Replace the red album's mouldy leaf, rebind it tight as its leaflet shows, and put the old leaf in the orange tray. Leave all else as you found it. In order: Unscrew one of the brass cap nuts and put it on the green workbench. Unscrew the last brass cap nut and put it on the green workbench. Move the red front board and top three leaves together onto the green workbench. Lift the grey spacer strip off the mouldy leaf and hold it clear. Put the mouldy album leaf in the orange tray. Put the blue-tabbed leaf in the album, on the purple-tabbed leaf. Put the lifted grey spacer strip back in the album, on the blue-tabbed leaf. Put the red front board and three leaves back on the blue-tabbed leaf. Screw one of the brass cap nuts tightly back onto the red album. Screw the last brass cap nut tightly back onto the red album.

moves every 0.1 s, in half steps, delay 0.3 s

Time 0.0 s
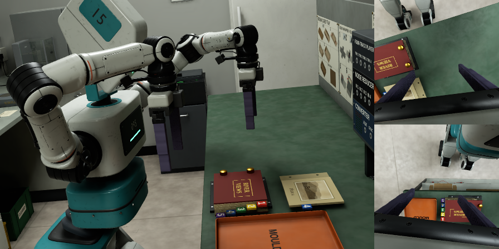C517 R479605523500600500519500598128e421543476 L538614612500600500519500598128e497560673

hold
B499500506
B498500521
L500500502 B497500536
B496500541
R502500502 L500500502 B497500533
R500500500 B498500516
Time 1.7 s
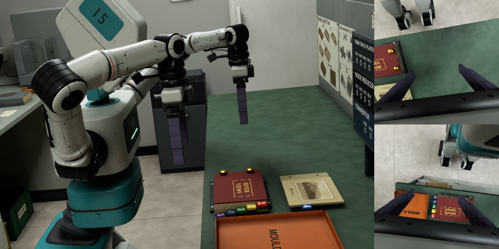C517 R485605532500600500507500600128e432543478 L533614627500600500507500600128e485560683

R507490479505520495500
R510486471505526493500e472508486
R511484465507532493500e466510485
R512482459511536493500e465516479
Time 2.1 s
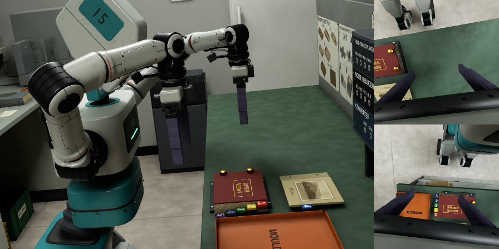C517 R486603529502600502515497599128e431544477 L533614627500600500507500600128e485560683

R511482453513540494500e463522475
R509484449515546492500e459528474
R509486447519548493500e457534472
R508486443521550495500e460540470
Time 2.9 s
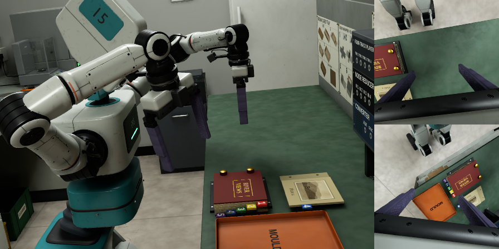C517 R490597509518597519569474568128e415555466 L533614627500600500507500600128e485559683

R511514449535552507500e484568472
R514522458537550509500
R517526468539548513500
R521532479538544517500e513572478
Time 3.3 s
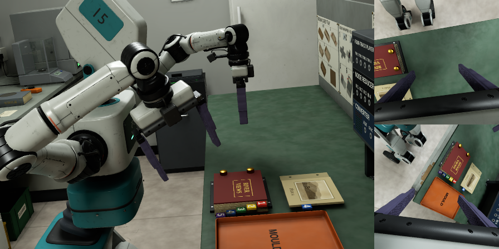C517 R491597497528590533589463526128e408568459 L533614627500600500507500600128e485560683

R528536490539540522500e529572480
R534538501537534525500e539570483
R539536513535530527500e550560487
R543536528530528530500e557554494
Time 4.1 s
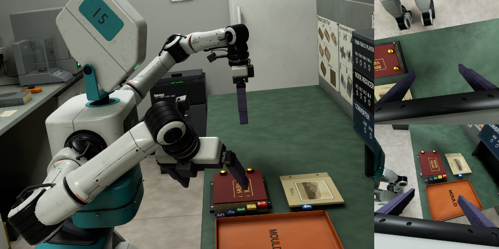C517 R504611494528574561591500458128e419598451 L533614627500600500507500600128e485560683

R538532548500520540500e573498514 Le496500497
R534528547495520538500e568486517 Le498500498
R532524545489520535500e566478521 Le500502500
R529520538483520534500e563470525 Le500502502
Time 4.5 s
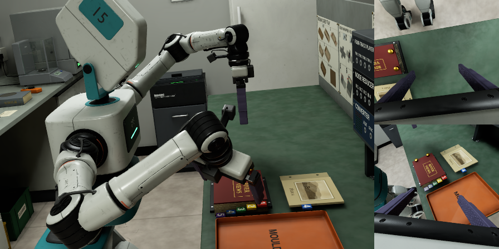C517 R514619505515574565578531446128e435603453 L533614627500600500507500600128e485559683

R526518532480522531500e555460526
R525514524476524525500e551456527
R524508515473526521500e545456528
R521504509471526518500e538452530
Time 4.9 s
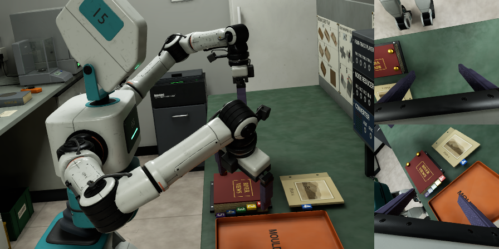C517 R521624514503583556558544432128e450599457 L533614627500600500507500600128e484559682

R520500501472528516500e528450528
R519496495472528512500e524446530
R518492488473526508500e520450529
R514490484473526504500e515454526
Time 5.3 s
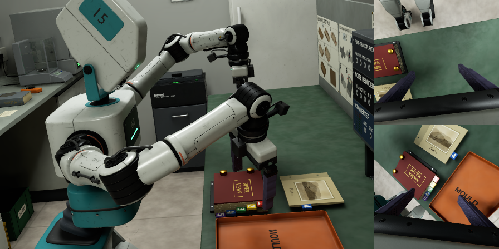C517 R526626517498592538536536414128e460589464 L533614627500600500507500600128e485559682

R513488482475526503500e509458523
R513486482478524501500e507460523
R511484481480520499500e505464521
R508484483482518500500e503470519
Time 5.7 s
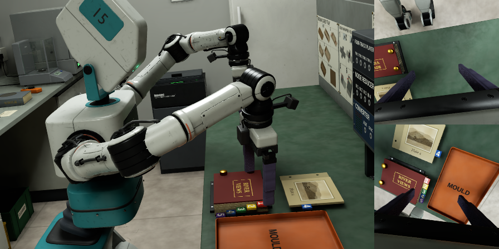C517 R529624514498598519515519403128e465578470 L533614627500600500507500600128e485559682

R506486485486516500500e502478514
R506490487490512499500e501482510
R503492490492508499500e499486508
R501496494e499494504
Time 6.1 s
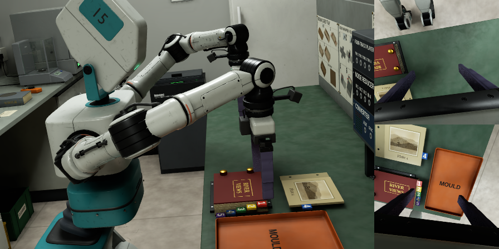C517 R531620510499600505500505400128e466570474 L533614627500600500507500600128e485559682

Re500498502
hold
hold
hold
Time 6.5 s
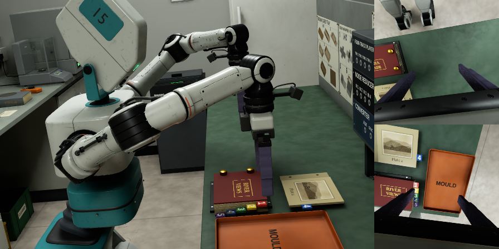C517 R532619508500600500495500400128e466567476 L533614627500600500507500600128e485559682

R502520500500500500484 L498506484500508500491
R502542500500500500468 L499514464500518500470
R500550500 L499524437500532500500
R500544502500500498500 L497532417500544500460
R500528500 L497536407500548500477
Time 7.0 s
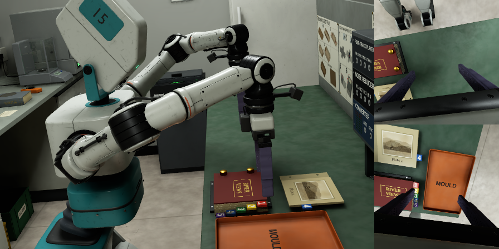C517 R532620508500600500495500400128e466568476 L533614625500600500509500600128e485559682

L495538402500548500474
L495538404500550500500e528514429
L497538405498550500479e524514427
L496540409498548500500
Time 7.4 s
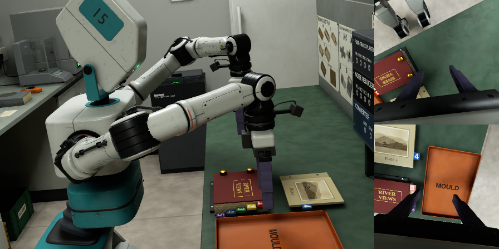C517 R532630508501600500495500400096e466571474 L532622606500600500542500591066e493563667

L497544417498542500496
L498542443498528498500
L500536472498514498500
L501522492
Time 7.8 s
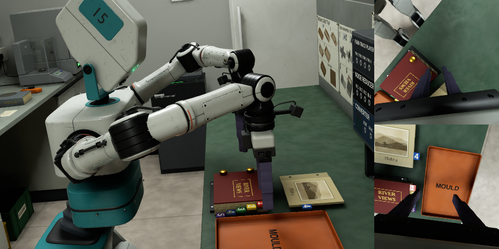C517 R532629508501600500495500400096e466571473 L531629588499600500569500572035e497566654

hold
hold
hold
L500510500500504500500
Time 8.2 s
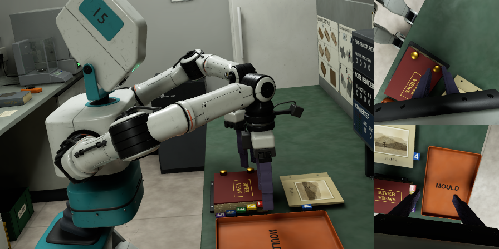C517 R532630508501600500495500400096e466571473 L531637580500600500579500562031e500570648

L500520500500508500500
L500526500500510500500
L500524502500510500469
L500514502
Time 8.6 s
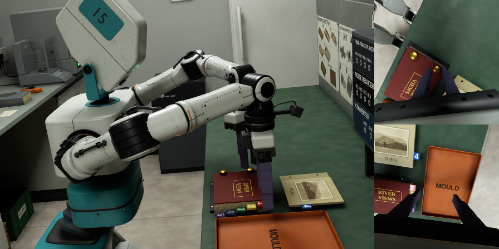C517 R532629508501600500495500400096e466571473 L531638580500600500580500560031e500570648

L500504500
hold
hold
hold
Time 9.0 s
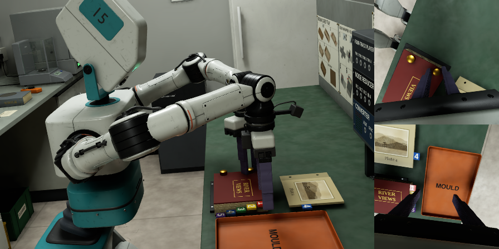C517 R532630508501600500495500400096e466571473 L531642580500600500583500556022e501573649

L500500500500492500500
L500500500500450500500
L500500500500406500500e491478493
L500500500500386500500
L500500500500380500500
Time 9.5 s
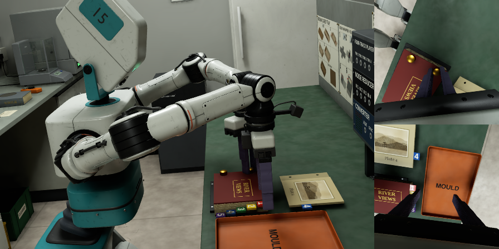C517 R532630508501600500495500400096e466571473 L531642580500600500582500557021e501573649

L500500500500380500500
L500500500500382500500e487474490
L500500500500382500500
L500500500500380500500
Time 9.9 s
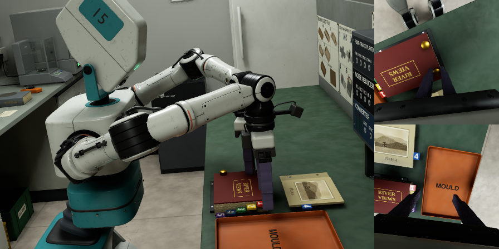C517 R532630508500600500495500400096e466571473 L531642580500600500516500599021e499569648

L500500500500380500500
L500500500500380500500e484474486
L500500500500382500500
L500500500500382500500
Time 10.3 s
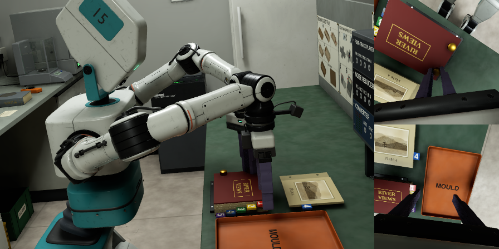C517 R532629508501600500495500400096e466571474 L531642580500600500425500566021e496563645

L500500500500380500500e480474481
L500500500500380500500
L500500500500382500500
L500500500500382500500
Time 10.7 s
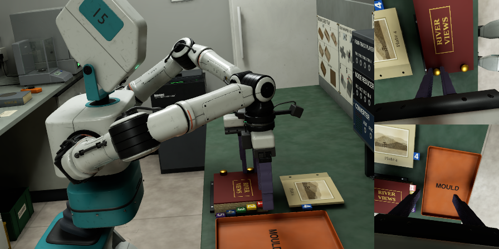C517 R532630508500600500495500400096e466571474 L531642580500600500402500483021e492557642

L500500500500382500500e490488486
L500500500500382500500e499498496
L500500500500380500500e502502500
L498500500500380502500e502502500
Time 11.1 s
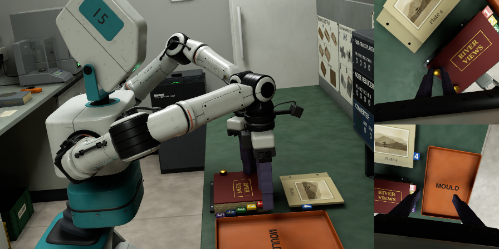C517 R532630508500600500495500400096e466571474 L531642580500600500443500418021e489554639

L498500500500382502500e498498498
L498500500500382500500e498498498
R500500500 L500500500500380500500e502502500
L500500500500380500500e502502500
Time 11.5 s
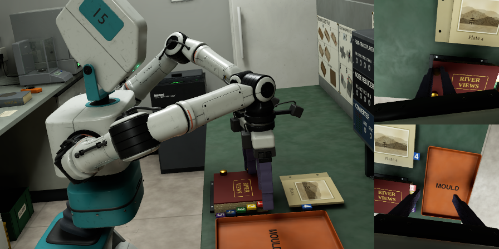C517 R532630508501600500495500400096e466571474 L531642580500600500529500404021e488553638

L500500500500380500500e497496495
L500500498500390500510
L500500498500432500500
L500500498500476500500
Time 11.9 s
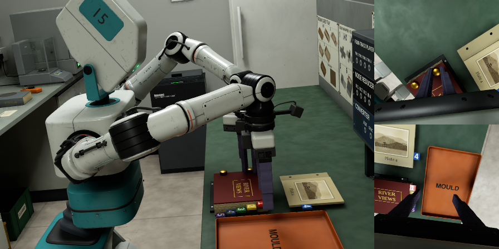C517 R532629508501600500495500400096e466571474 L531642580500600500593500463021e488553638

hold
L500500500500500500500
hold
hold
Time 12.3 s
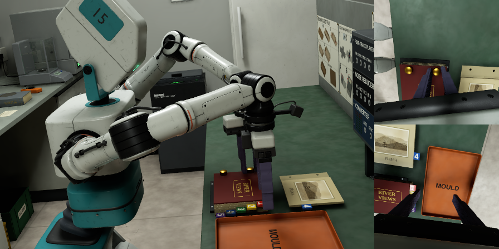C517 R532629508501600500495500400096e466571474 L531642580500600500599500515031e487551636

L500500502500550500500
L500500502500600500500
L500502500500618500500
L500500500500618500500
R500500500 L500500500500618500500
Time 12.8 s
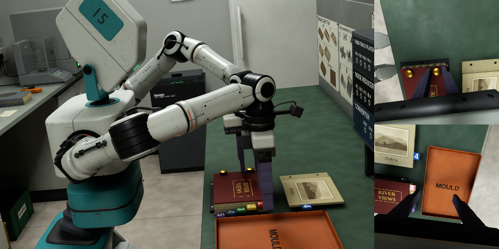C517 R532629508501600500495500400096e466571474 L531642580500600500599500490031e487552637

L502500500500620500500
L502500500500620500500
L500500500500618500500e513520512
L500500500500618500500
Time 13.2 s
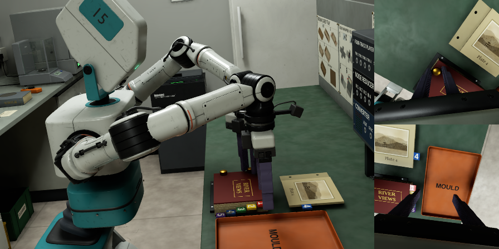C517 R532629508501600500495500400096e466571474 L531642580500600500554500416031e492558642

L500500500500618500500
L500500500500618500500
L500500500500620500500
L500502500500620500500e509518507
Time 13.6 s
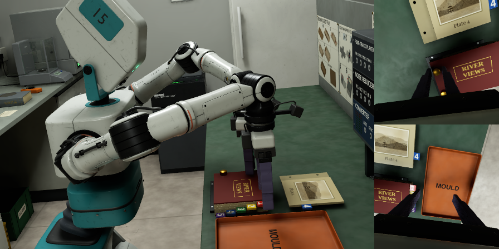C517 R532629508501600500495500400096e466571474 L531642580500600500468500405031e496563645

L500502500500618500500
L500500500500618500500
L500500500500618500500
L500500500500620500500
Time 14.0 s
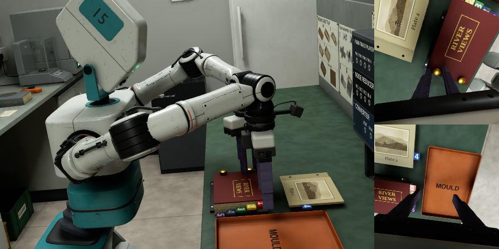C517 R532629508501600500495500400096e466571474 L531642580500600500406500467031e498568647

L498500500500620500500e505514505
L500500500500618502500
L500500500500618500500
L500502500500620500500
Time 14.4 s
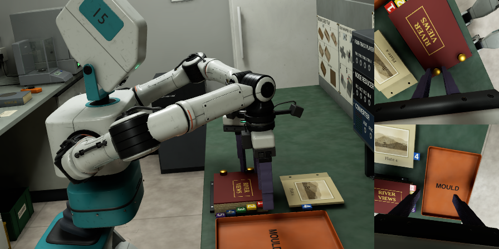C517 R532629508501600500495500400096e466571474 L531642580500600500415500553031e501573649

L500502500500620500500
L500500500502618500500
L500500500500618500500e502506498
L500500500500620500500
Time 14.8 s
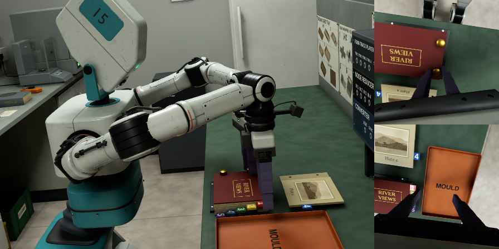C517 R532629508501600500495500400096e466571474 L531642580500600500500500600031e502578650

L500500500500612498469
L500500500500568500500
L500500500500524500500
hold
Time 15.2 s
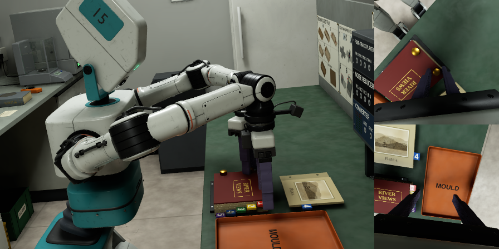C517 R532629508501600500495500400096e466571474 L531642580500600500570500571031e503579650

L500500500
hold
hold
hold
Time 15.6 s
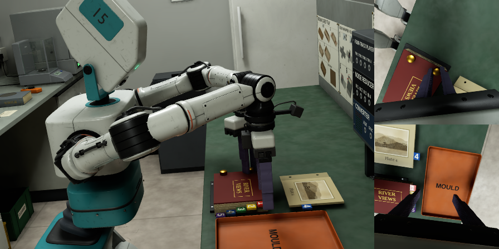C517 R532629508501600500495500400096e466571474 L531642580500600500583500555021e503581650

L500500500500450500500
L500500500500400500500
L500500500500382500500
L500500500500382500500
L500500500500380500500e494480497
L500500500500380500500
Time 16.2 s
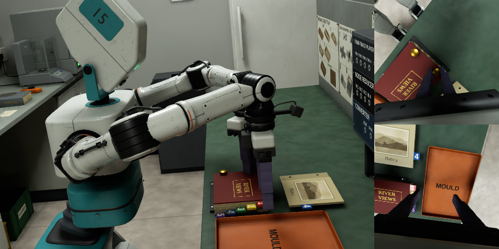C517 R532629508501600500495500400096e466571474 L531642580500600500558500582021e503580650

L500500500500380500500
L500500500500382500500
L500500500500382500500e493478495
L500500500500380500500
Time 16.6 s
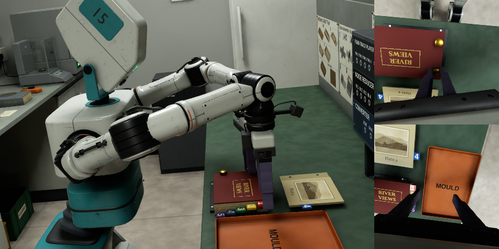C517 R532629508501600500495500400096e466571474 L531642580500600500472500596021e502576649

L500500500500380500500
L500500500500382500500
L500500500500382500500
L500500500500380500500e487474492
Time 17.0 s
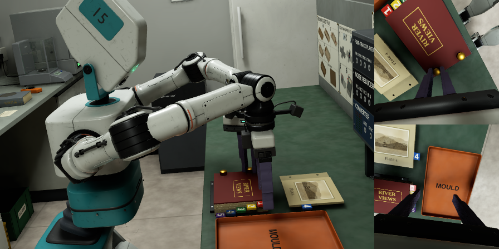C517 R532629508501600500495500400096e466571474 L531642580500600500407500538021e500572649

L500500500500380500500
L500500500500380500500
L500500500500382500500
L500500500500382500500
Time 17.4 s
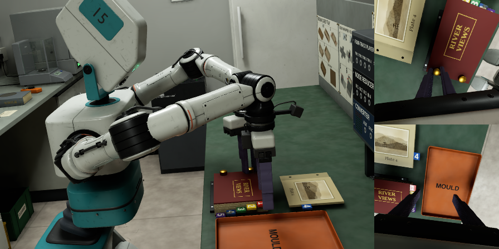C517 R532630508500600500495500400096e466571474 L531642580500600500413500451021e498568647

L500500500500380500500e484474486
L500500500500380500500
L500500500500382500500
L500500500500382500500
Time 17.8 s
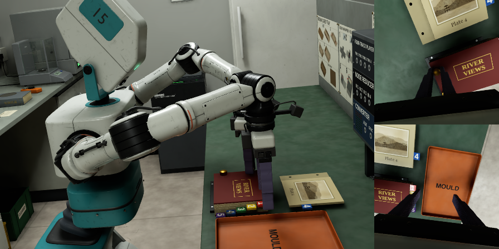C517 R532629508501600500495500400096e466571474 L531642580500600500484500401021e496563646

L500500500500380500500
L500500500502380500500e477472475
L500500500502382500500
L500500500500390500510
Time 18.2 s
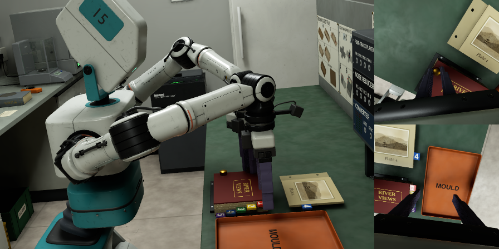C517 R532629508501600500495500400096e466571474 L531642580500600500567500426021e492558643

L500500500500430500500
hold
hold
hold
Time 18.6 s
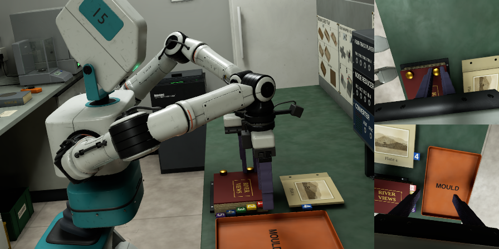C517 R532629508501600500495500400096e466571474 L531642580500600499599500511021e487552637

hold
hold
hold
L500500500500550500500
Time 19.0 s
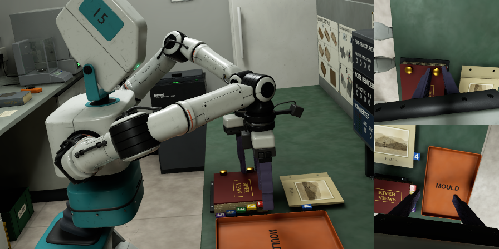C517 R532629508501600500495500400096e466571474 L531642580500600500599500515031e487552637

L500500500500600500500
L500500502500616500500
L500500500500618500500
L500500500500620500500
L500500500500620500500e516522514
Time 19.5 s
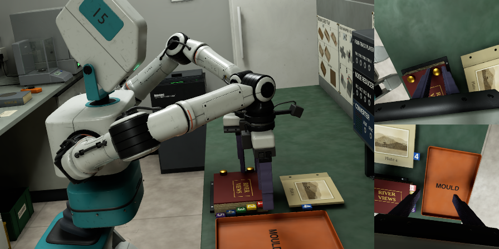C517 R532629508501600500495500400096e466571474 L531642580500600500591500458031e491555641

L502500500500618500500
L500500500500618500500
L500500500500618500500
L500500500500618500500
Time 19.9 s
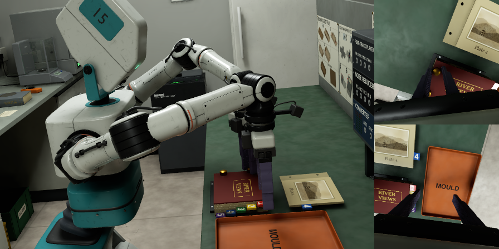C517 R532629508501600500495500400096e466571474 L531642580500600500534500406031e494559643

L500500500500618500500e511520510
L500500500500620500500
L500500500498620500500
L500502500500618502500
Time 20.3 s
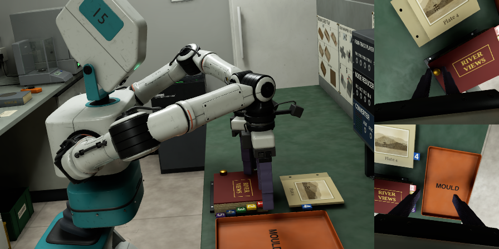C517 R532629508501600500495500400096e466571474 L531642580500600500448500415031e497565646

L500500500500618500500e508516503
L500500500500620500500
L500500500500620500500
L500502500500618500500
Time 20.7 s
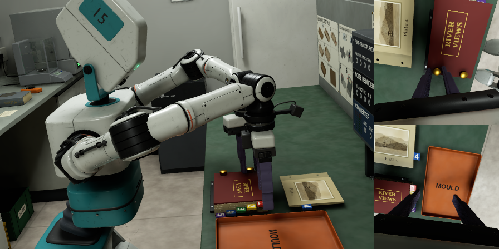C517 R532629508501600500495500400096e466571474 L531642580500600500401500488031e499570648

L500500500500618500500
L500500500500620500500e504512501
L500500500500620500500
L500500500500618500500
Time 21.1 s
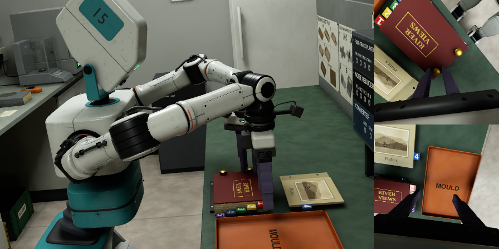C517 R532630508501600500495500400096e466571474 L531642580500600500429500570031e501574649

L500500500500618500500
L500500500500618500500
L500500500502620500500
L500502500500612500469e502506498
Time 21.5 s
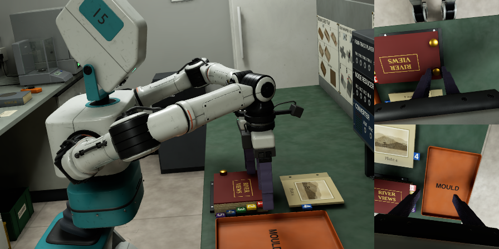C517 R532629508501600500495500400096e466571474 L531642580500600499522501598031e503578650

L500500500500568498500
L500500500500524498500
hold
hold
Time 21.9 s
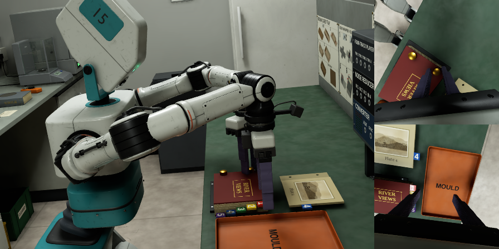C517 R532629508501600500495500400096e466571474 L531642580500600500581501559029e503581650

hold
L500500500500450500500
L500500500500400500500
L500500500500382500500
L500500500500382500500
